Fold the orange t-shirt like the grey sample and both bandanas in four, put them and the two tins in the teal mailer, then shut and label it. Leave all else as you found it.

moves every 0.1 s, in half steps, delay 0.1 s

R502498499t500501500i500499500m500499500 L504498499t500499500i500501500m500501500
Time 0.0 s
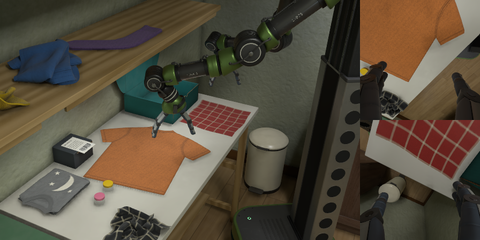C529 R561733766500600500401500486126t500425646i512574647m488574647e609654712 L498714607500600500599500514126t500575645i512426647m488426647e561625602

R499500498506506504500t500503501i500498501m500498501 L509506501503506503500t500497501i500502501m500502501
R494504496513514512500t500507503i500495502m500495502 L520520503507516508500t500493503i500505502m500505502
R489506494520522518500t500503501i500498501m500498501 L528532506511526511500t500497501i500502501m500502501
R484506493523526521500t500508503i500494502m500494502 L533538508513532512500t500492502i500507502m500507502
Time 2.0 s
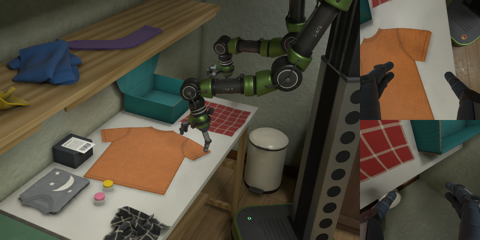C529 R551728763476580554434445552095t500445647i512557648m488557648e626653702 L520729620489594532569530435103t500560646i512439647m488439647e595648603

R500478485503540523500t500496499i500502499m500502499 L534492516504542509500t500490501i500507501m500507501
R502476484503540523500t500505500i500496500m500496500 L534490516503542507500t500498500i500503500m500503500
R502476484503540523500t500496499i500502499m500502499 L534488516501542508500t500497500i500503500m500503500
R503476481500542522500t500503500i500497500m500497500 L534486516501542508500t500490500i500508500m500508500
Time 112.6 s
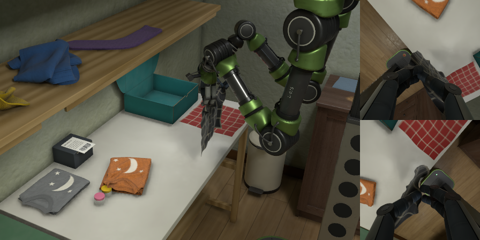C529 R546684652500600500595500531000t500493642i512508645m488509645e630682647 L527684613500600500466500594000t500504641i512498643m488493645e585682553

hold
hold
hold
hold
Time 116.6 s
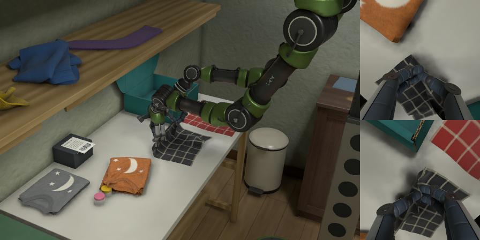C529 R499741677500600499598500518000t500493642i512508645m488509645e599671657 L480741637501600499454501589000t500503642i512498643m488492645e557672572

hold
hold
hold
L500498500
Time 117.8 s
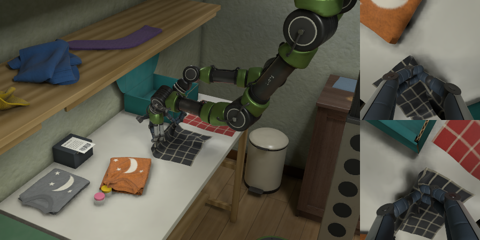C529 R499741677500600500598501518000t500493642i512508645m488509645e599671657 L479741638500600500454500589000t500503642i512498643m488492645e557672572

R546478482500494500500 L550478480500506500500
R546480482500494500500 L550480480500506500500
R545484482500494500500 L548484481500506500500
R543490483500494500500 L547490483500506500500
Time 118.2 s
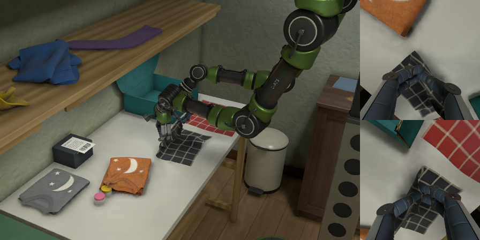C529 R507738674499600500598501521000t500493642i512508645m488509645e606675655 L487737635500600500457500590000t500503642i512498643m488492645e564675568

R543494485499494498500 L545494484500506500500
R545498484 L545498484
R546500486500496500500 L545500484500504500500
R543502485500496500500 L545502484500504500500
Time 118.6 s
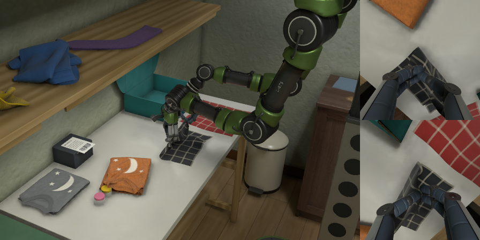C529 R514737672500600500597500523000t500493642i512508645m488509645e613677653 L495737632500600500459500591000t500503642i512498643m488492645e570678564

R544504487500494500500 L545504484499506498500
R542506486 L543506485
R542508486500496500500 L542508486500504500500
R540510486500496500500 L540508486500504500500
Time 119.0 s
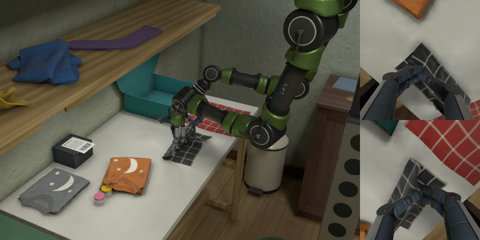C529 R521738670500600500597500526000t500493642i512508645m488509645e620679651 L502738630500600500462500592000t500503642i512498643m488492645e576680560

R538510487500496500500 L538508487500504500500
R538512487 L538512487500504500500
R536512488500496500500 L536512488500504500500
R534514489 L534514489
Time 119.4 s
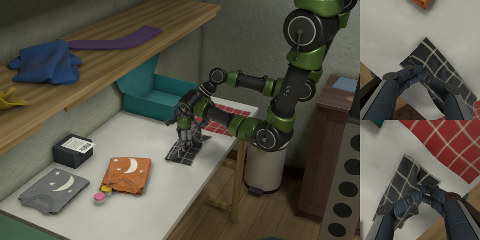C529 R527740668500600500596500528000t500493642i512508645m488509645e626681650 L508739628500600500464500593000t500503642i512498643m488492645e581681557

R534512489500496500500 L532514489500502500500
R534514489 L532514487500502500500
R532512489 L532514487500504500500
R524510490500498500500 L522508491
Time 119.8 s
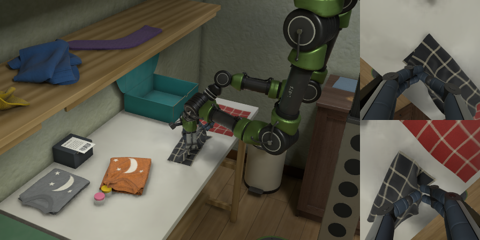C529 R532742666500600500595500530000t500493642i512508645m488509645e632682648 L513742626500600500465500594000t500503642i512498643m488492645e585682554

R513504495 L515504494
L506500498
hold
hold
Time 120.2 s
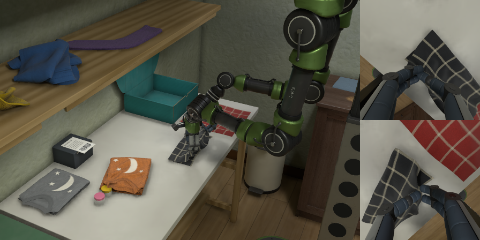C529 R534743665500600500595500531000t500493642i512508645m488509645e634682647 L516743625500600500466500594000t500503642i512498643m488492645e587682552

hold
hold
L504498499
hold
hold
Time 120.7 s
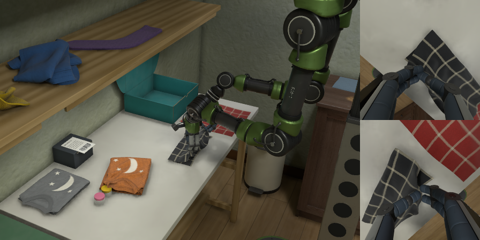C529 R534743665500600500595500531000t500493642i512508645m488509645e634682647 L516743625500600500466500594000t500503642i512498643m488492645e587682552

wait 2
R500506500 L499506498
R500512500 L499512498
R499518498 L497518499
R497520499 L496520501
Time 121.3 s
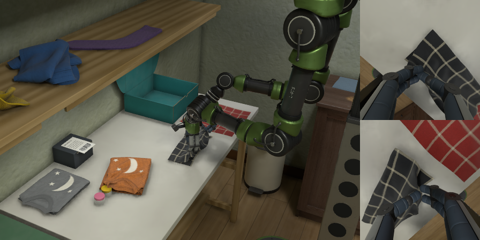C529 R534744666500600500595500531000t500493642i512508645m488509645e634682648 L516744625500600500466500594000t500503642i512498643m488492645e587682552

R496518501 L494518502
R493514505 L493514505
R492512507 L493514505
R490510508 L492512507
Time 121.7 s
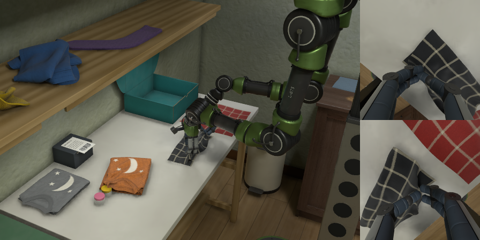C529 R533747666500600500595500531000t500493642i512508645m488509645e633682648 L515747626500600500466500594000t500503642i512498643m488492645e585682553

R490510508 L492512507
R490510508 L490512508
R491510506 L492512507
R491510506 L492512507
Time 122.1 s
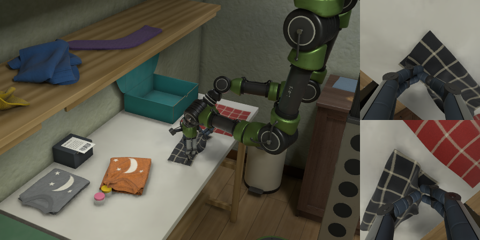C529 R532749667500600500595500531000t500493642i512508645m488509645e631682649 L513749627500600500466500594000t500503642i512498643m488492645e584682554

R490510508 L492512507
R492510507 L492510507
R493506505 L493506505
hold
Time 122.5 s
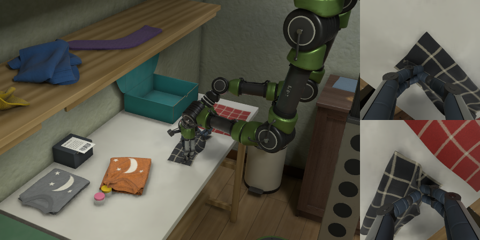C529 R530751668500600500595500531000t500493642i512508645m488509645e628681649 L512751628500600500466500594000t500503642i512498643m488492645e582681556

R500500500
L502500499
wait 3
Rt500513494i500489495m500488495
R500498500t500511495i500491496m500489496 L500498500t500492496i500504498m500510496
R500496500t500507497i500494497m500493497 L500496500t500504501i500494501m500500499
Rt500497501i500502500m500502500 Lt500511504i500489503m500494501
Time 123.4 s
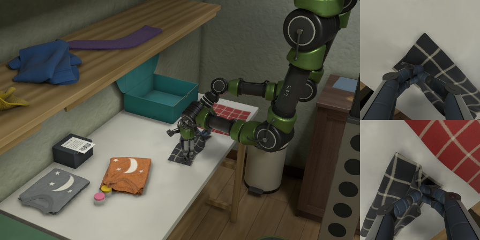C529 R529752669500600500595500531000t500493642i512508645m488509645e628681650 L511752629500600500466500594000t500503642i512498643m488492645e581681557

R500496500t500488503i500510501m500509501 L500496500t500517504i500485503m500488502
R500496500t500489504i500509502 L500496500t500511503i500491502m500492502
R500494500t500486503i500512502m500511502 L500494500t500511501i500489501m500490501
R500494500t500494501i500505501m500505501 Lt500504500i500495500m500496500
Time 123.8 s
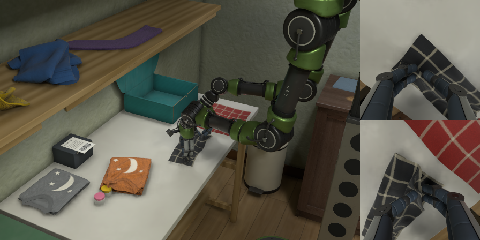C529 R529751669500600500595500531014t500484645i512515646m488515646e628681650 L510751629500600500466500594016t500517645i512485646m488484647e581681557

Rt500492500i500508500m500508500 L500496500t500508500i500491500m500492500
R500496500t500497500i500503500m500503500 L500496500t500503500i500496500m500497500
R498496501t500493500i500508500m500508500 L498496501t500507500i500492500m500492500
R498494501 L500494500i500494500
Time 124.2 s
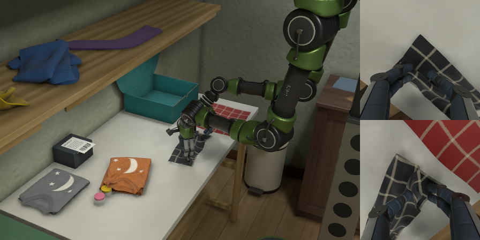C529 R529751669500600500595500531031t500475646i512523647m488523647e627681650 L510751629500600500466500594030t500525646i512477647m488477647e581681557

R501482502 L499482498
R503470501 L499470496t500502500
R503460501 L498460494
R503458501 L500458494
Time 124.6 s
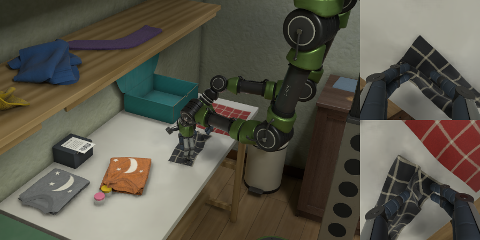C529 R528748669500600500595500531041t500471646i512529647m488529647e627681650 L510749629500600500466500594041t500529646i512472647m488471647e581681557

R503470501 L500470494
hold
R502494499
hold
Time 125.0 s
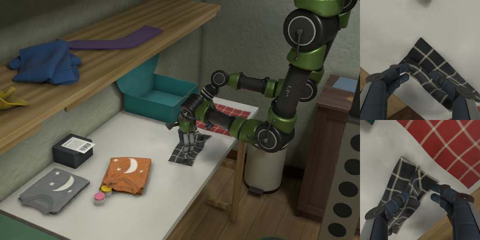C529 R529743670500600500595500531042t500470646i512529647m488529647e628681650 L510743628500600500467500594041t500530646i512471647m488471647e581681556

hold
L502498499
hold
hold
R503498497 L502498499
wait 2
R502498499
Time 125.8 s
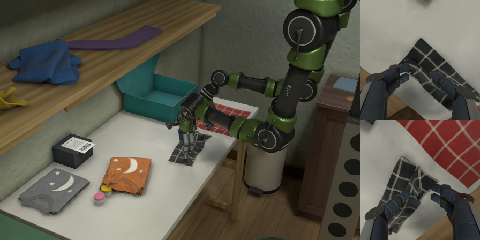C529 R529743670500600500595500531042t500470646i512529647m488529647e628681650 L510743628500600500466500594041t500530646i512471647m488471647e581681556

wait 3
L502498499
R502498499e498510501 Le498510501
Re498518501 Le498518501
Re498526501 L502498499e500526500
Re498530501 Le498530501
